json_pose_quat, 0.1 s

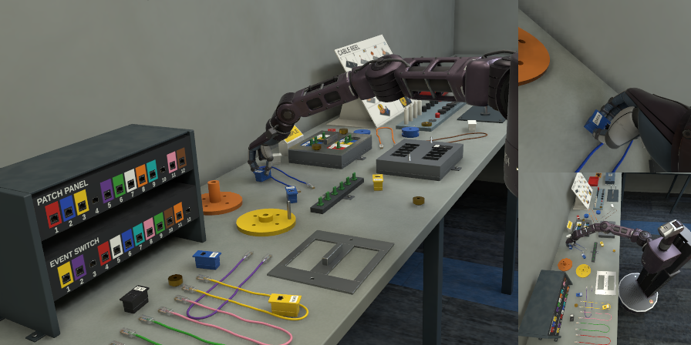R 586 -546 27, -1 0 -100, 83 -56 -1, 15, tips 13 25 104, 20 54 105, 4 53 104, -8 34 51, -17 33 46. Base. Camera 460 960 529, 8 -94 -32, -100 -6 -8
{"arm": {"position": [0.586, -0.546, 0.027], "rotation": [0.001, -0.883, -0.470, 0.003], "gripper": 0.015, "thumb": [0.013, 0.025, 0.104], "index": [0.020, 0.054, 0.105], "middle": [0.004, 0.053, 0.104], "ring": [-0.008, 0.034, 0.051], "little": [-0.017, 0.033, 0.046]}, "base": [0.000, 0.000, 0.000]}

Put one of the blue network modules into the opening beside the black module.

{"arm": {"position": [0.587, -0.545, 0.057], "gripper": 0.001, "thumb": [0.015, 0.049, 0.094], "index": [0.018, 0.039, 0.100], "middle": [0.004, 0.040, 0.099], "ring": [-0.008, 0.034, 0.050], "little": [-0.017, 0.033, 0.045]}}
